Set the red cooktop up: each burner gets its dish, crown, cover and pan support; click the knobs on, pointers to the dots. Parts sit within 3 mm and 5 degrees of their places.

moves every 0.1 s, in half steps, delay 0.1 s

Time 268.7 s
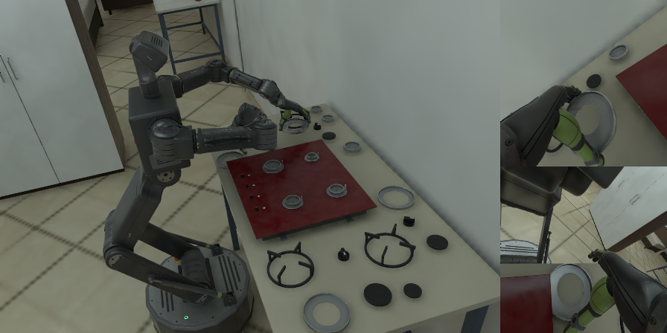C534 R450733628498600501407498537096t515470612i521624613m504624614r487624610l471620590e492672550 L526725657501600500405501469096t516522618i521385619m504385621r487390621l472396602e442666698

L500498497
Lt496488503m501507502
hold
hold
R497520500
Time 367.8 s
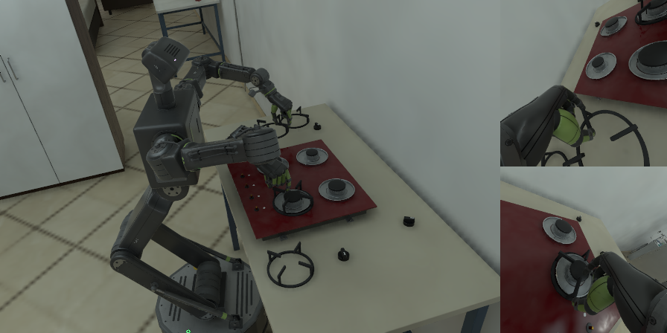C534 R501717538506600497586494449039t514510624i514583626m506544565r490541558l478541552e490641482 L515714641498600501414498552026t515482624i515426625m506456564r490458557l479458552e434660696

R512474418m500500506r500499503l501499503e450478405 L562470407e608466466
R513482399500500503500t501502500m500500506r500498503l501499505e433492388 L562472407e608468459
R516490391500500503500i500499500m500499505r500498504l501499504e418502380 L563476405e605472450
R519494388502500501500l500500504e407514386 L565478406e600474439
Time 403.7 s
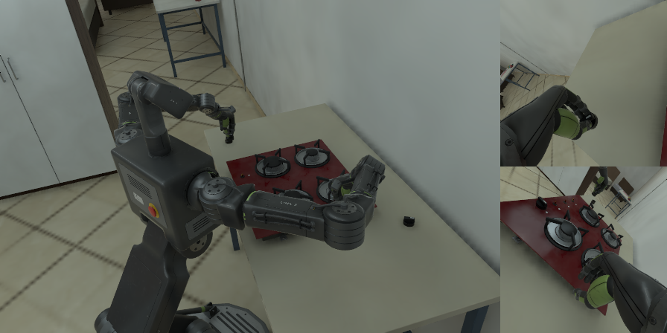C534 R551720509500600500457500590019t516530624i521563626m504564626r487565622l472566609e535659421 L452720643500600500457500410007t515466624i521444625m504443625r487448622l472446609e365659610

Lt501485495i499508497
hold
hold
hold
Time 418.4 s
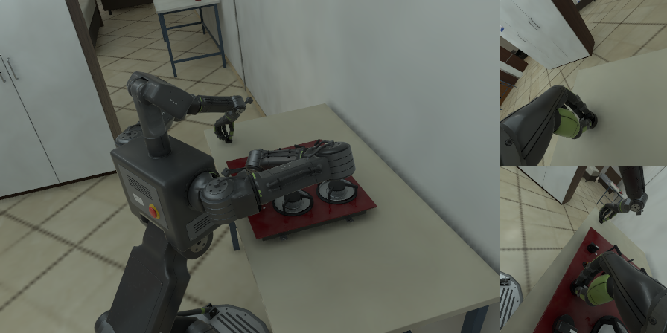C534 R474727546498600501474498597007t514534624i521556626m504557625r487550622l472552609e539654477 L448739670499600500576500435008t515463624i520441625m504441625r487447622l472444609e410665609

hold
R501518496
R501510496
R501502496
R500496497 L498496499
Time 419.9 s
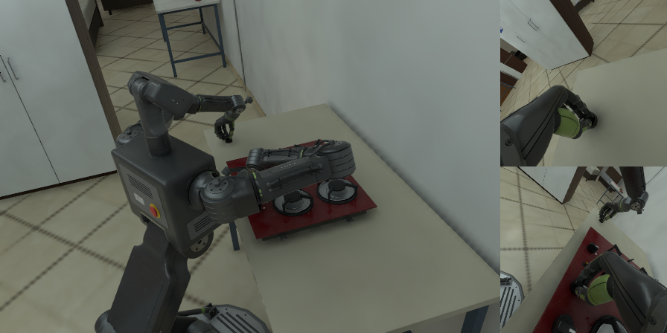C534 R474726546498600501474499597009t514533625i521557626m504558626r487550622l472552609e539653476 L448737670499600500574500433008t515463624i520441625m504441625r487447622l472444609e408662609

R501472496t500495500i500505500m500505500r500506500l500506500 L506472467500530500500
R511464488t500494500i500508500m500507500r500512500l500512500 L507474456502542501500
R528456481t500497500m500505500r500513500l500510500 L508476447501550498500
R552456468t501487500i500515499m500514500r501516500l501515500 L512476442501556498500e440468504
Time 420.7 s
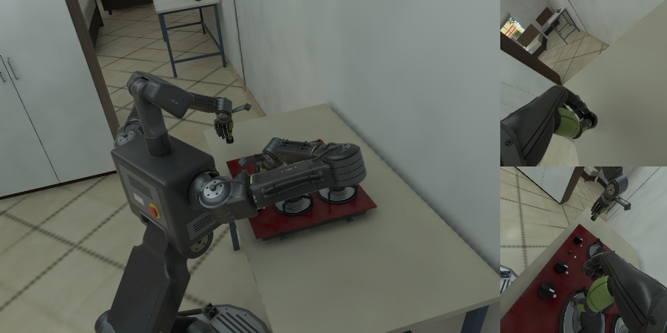C534 R495712534498600501475499597059t515510625i521584625m504584626r488581622l472585610e540642447 L452728648500600500511500401008t515463624i520441625m504441625r487447622l472444609e383651612

R584488454l501502500e487518407 L510482441500558500500
R570500461l500501500e489522433 L510484441500558500500
R550508472 L510484441500558500500
R523508485 L510486441500558500500
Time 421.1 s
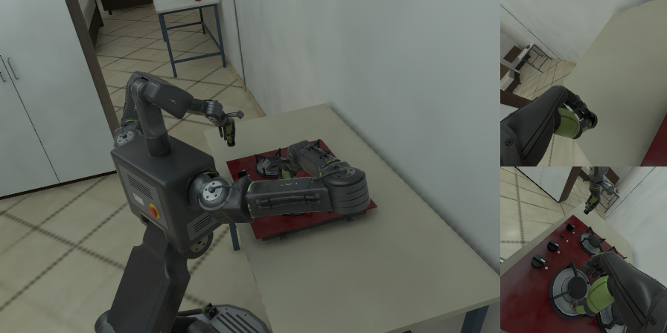C534 R510711526498600501475498597061t515509624i521584625m504584626r488585622l472587609e538646431 L454724635500600501467500406008t515463624i520441625m504441625r487447622l472444609e373650610

R506504495 L512486442500560500500
L510486441500560500500
L510486441500558500500t500487496i500510497
L511486439500558500500e480494493
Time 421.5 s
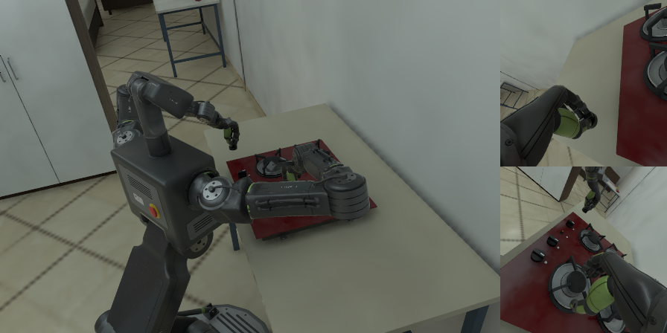C534 R511712526498600501474499597061t515509624i521584625m504584626r488585622l472587609e537647430 L457722623500600501430501429008t515463624i521441625m504441625r487447622l472444609e366651609

L511486439498558499500
L511488439500558500500e485506497
L510488441500558500500e491508499
R498498499 L510490441499560502500
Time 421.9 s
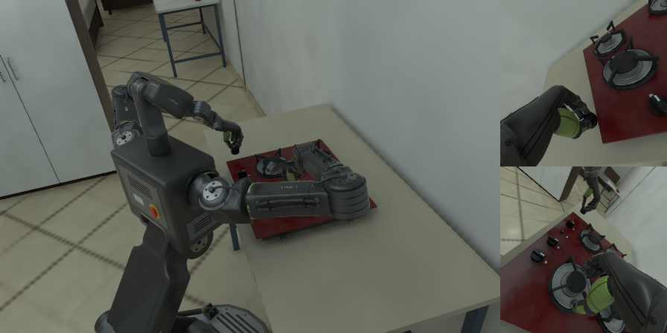C534 R511712526498600501474499597061t515509624i521584625m504584626r488585622l472587609e537647430 L460719610500600500406500465008t514464624i521442626m504441625r487447622l472444609e363651608

L510488441500560500500
L511488439500560500500
L511490439500560500500
L510492441500560500500
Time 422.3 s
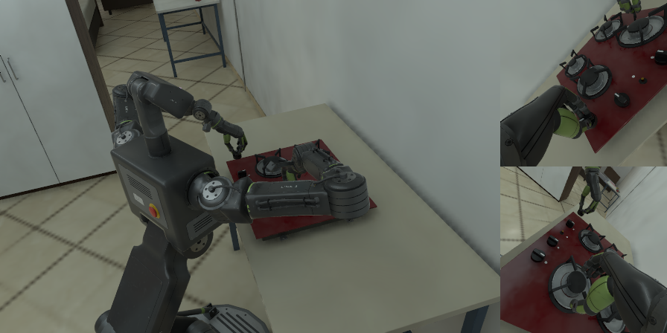C534 R511712526498600501474499597061t515509624i521584625m504584626r488585622l472587609e538647430 L462717597500600500400500509008t514464624i521442626m504441625r487447622l472444609e365650609

L510492441500558500500
L510492441502558501500
L511492439500560500500e543498509
L511494439500560500500
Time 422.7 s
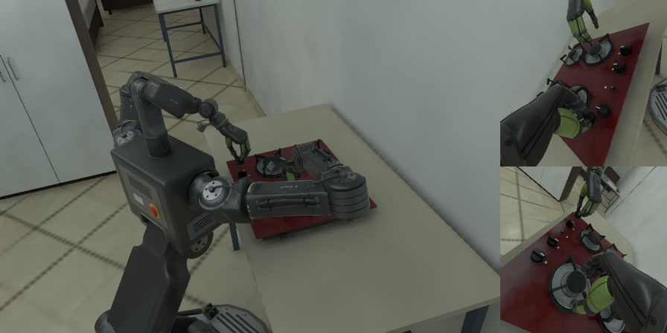C534 R511712526498600501474499597061t515509624i521584625m504584626r488585622l472587609e537647430 L465716583500600500417500556008t514464624i521442626m504441625r487447622l472444609e373650610

L510494441500560500500
L509496440500560500500
L510498441500558500500
L510502441500556500500t502486495
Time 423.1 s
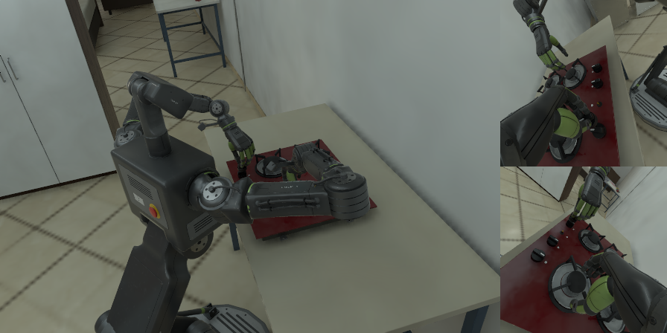C534 R511712526498600501474499597061t515509624i521584625m504584626r488585622l472587609e537647430 L468715572500600500444500583008t514464624i521442626m504441625r487447622l472444609e385652612

L510506445500552500500e568504497
L507512459500542500500
L505516469500530500500
L500510483500516500500
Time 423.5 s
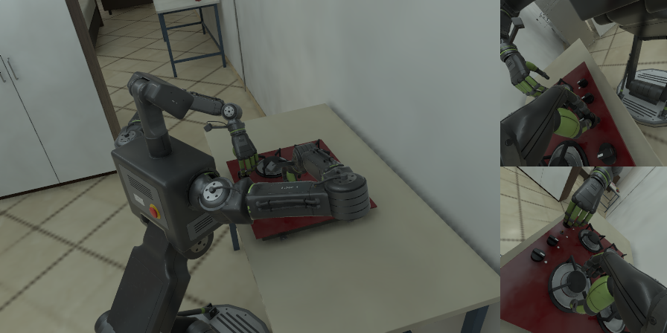C534 R511712526498600501474499597061t515509624i521584625m504584626r488585622l472587609e537647430 L470718562500600500473500596007t514464624i521442626m504441625r487447622l472444609e397654611

hold
hold
hold
L498500499
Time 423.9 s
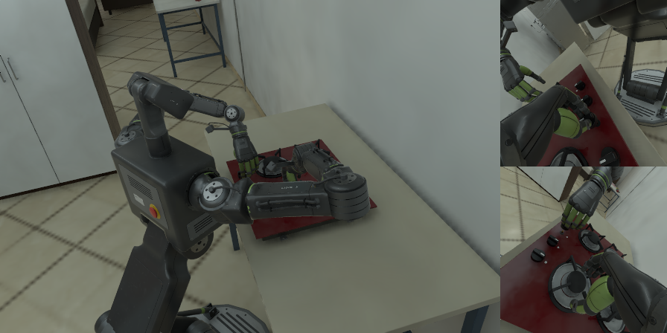C534 R511712526498600501474499597061t515509624i521584625m504584626r488585622l472587609e537647430 L469718562500600500476500597007t514464624i521442626m504441625r487447622l472444609e398654611

hold
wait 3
L497498500
R496498502 L496498502
hold
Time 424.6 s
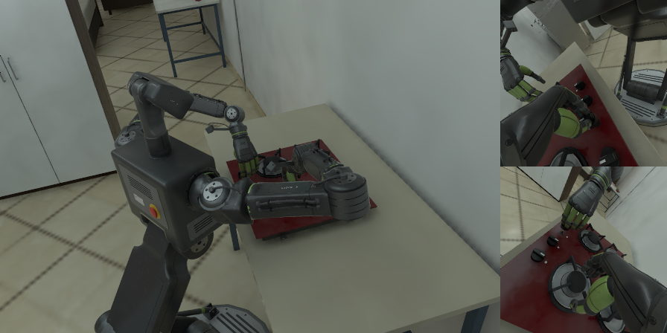C534 R511712526498600501474499597061t515509624i521584625m504584626r488585622l472587609e537647431 L470719562500600500475500597007t514464624i521442626m504441625r487447622l472444609e398655611

hold
hold
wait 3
L500510500497494500500t503487496i499510496
L500522500494490501500
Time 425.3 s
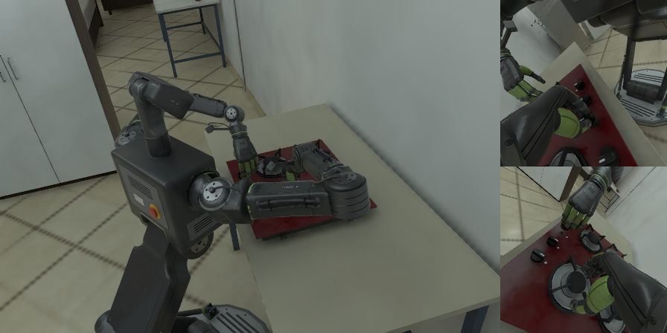C534 R511712526498600501474499597061t515509624i521584625m504584626r488585622l472587609e538647431 L469719562500600500475500597007t515464624i521442626m504441625r487447622l472444609e398655611

L499522502494492501500
L499516502
L498510499
L500506497
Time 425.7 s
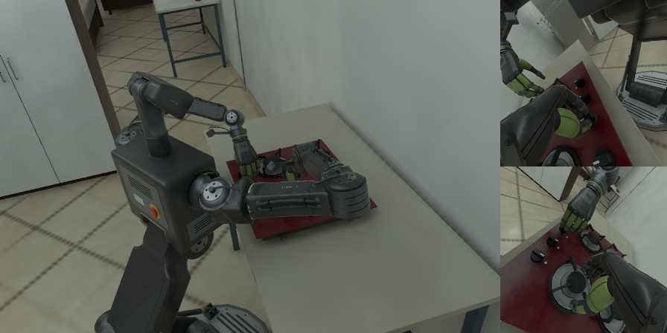C534 R511712526498600501474499597061t515509624i521584625m504584626r488585622l472587609e538647431 L470724562499600496470503595008t515464624i520442625m504441625r487447622l472444609e397658612

L501504498
L500504500
L498506499
L498506499
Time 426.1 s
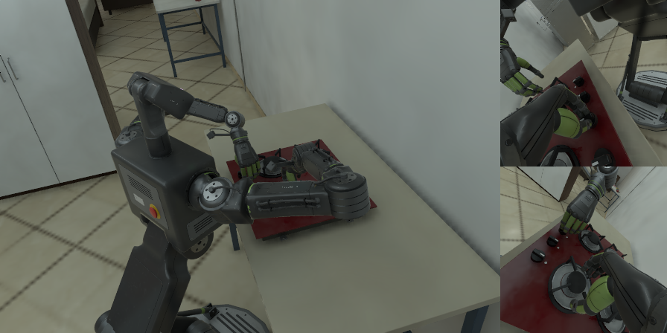C534 R511712526498600501474499597061t515509624i521584625m504584626r488585622l472587609e538647431 L470725562499600497470503595008t515464624i520442625m504441625r487447622l472444609e398659611

L497506500
L497504500
L498502499t501486495
hold
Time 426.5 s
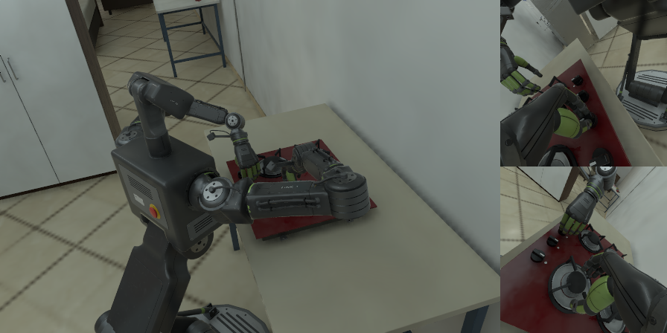C534 R511712526498600501474499597061t515509624i521584625m504584626r488585622l472587609e538647431 L470726562499600497470503595008t515464624i520442625m504441625r487447622l472444609e398660611

hold
hold
hold
L498502499
L498504499
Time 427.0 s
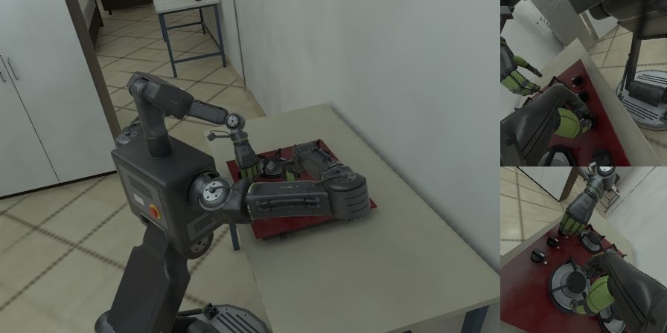C534 R511712526498600501474499597061t515509624i521584625m504584626r488585622l472587609e538647431 L470727562499600497470503595007t515464624i520442625m504441625r487447622l472444609e398660611

L498508499
L498512499
R498498499 L497516500
L497520500
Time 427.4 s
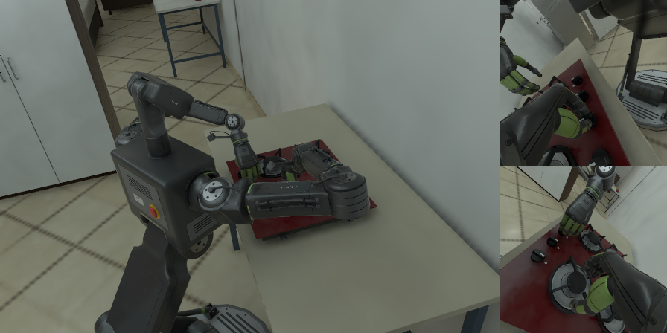C534 R511712526498600501474499597061t515509624i521584625m504584626r488585622l472587609e538647431 L470727562500600497470503595007t515464624i520443625m504442624r487447622l472444609e398660612

L497522500t502485495i500507498
L497526500e506506499
hold
L498524499
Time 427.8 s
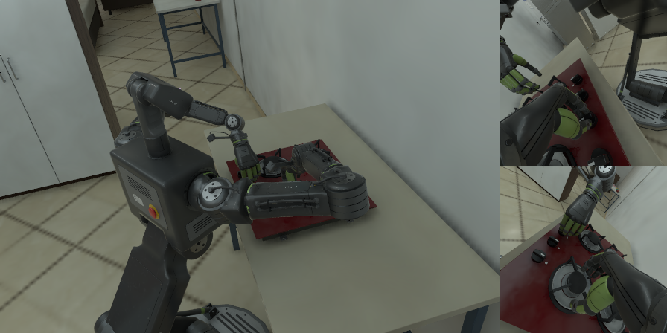C534 R511712526498600501474499597061t515509624i521584625m504584626r488585622l472587609e538647431 L470727562500600497470503595007t515464624i521442625m504441624r487447622l472444609e398660611

hold
hold
L498516499
L498508499
L498502499
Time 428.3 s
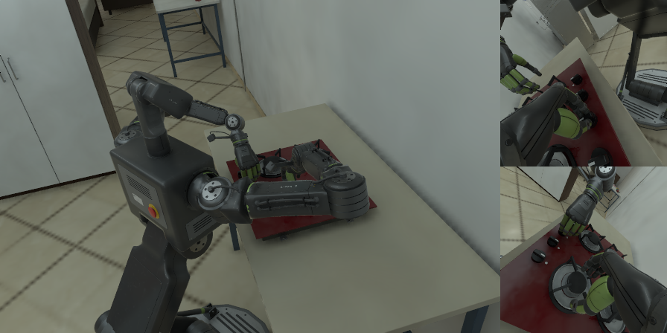C534 R511712526498600501474499597061t515509624i521584625m504584626r488585622l472587609e538647431 L470727562500600497471503596007t516464624i521442625m504441625r487447622l472444609e398660611

L498496499
L498494499
hold
hold
R505488489 L498494499t500493498i500505498m500502499
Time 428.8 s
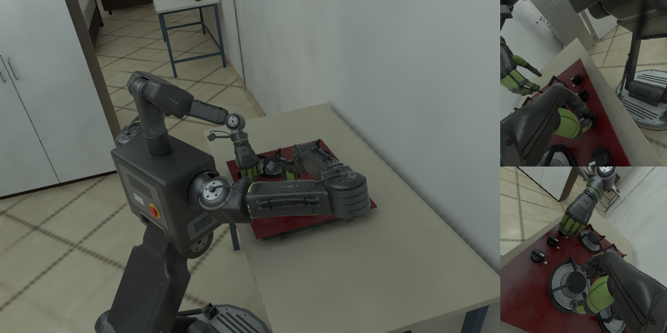C534 R511712526498600501474499597061t515509624i521584625m504584626r488585622l472587609e538647431 L470727562499600497471503596008t516464624i521441626m504441625r487447622l472444609e398660611

R518480478 L498492499t500499500i500500501m500501500
R530472465 L500482497t500502500i500498500m500498500r500498500l500498500
R539468456 L501468496t500504500i500496500m500496500r500495500l500495500
R536474460 L515454496t500506500i500494499m500494500r500490500l500491500
